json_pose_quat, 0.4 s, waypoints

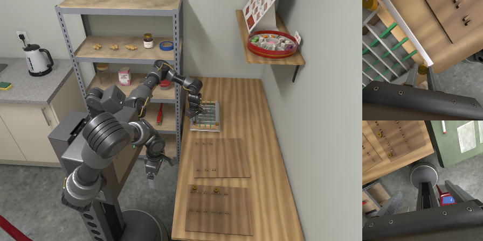R 289 -41 331, 0 0 -100, 0 -100 0, 110. L 308 632 63, 0 0 -100, -61 -79 0, 23. Base. Camera 577 -700 1268, -20 73 -66, 97 25 -1
{"right": {"position": [0.289, -0.041, 0.331], "rotation": [0.000, 1.000, 0.000, 0.000], "gripper": 0.110}, "left": {"position": [0.308, 0.632, 0.063], "rotation": [0.000, 0.946, -0.325, 0.001], "gripper": 0.023}, "base": [0.000, 0.000, 0.000]}

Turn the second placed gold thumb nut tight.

{"left": {"rotation": [0.000, 0.754, -0.656, 0.001], "gripper": 0.000}, "base": [0.000, 0.000, 0.001]}
